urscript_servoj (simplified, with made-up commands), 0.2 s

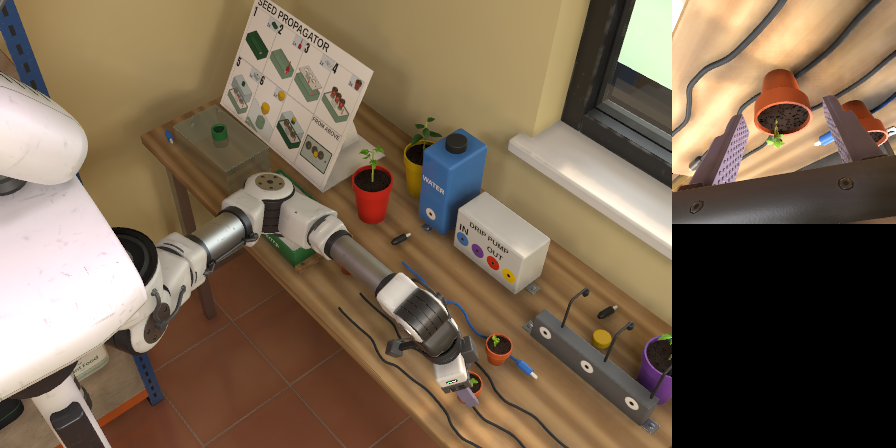R joints -30 76 94 116 125 78 125, 698 -261 51, 35 -22 -91, 53 85 0, 66. Torso joints 621. Base. Camera 135 -712 1217, 37 56 -74, 82 -57 -2
servoj([-0.5287, 1.3188, 1.6462, 2.0171, 2.1748, 1.3583, 2.1798])
rq_move(102)
set_torso([0.621])
set_base([0.000, 0.000, 0.0000])

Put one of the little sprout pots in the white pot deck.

servoj([-0.5303, 1.3193, 1.6463, 2.0199, 2.1740, 1.3592, 2.1788])
rq_move(151)
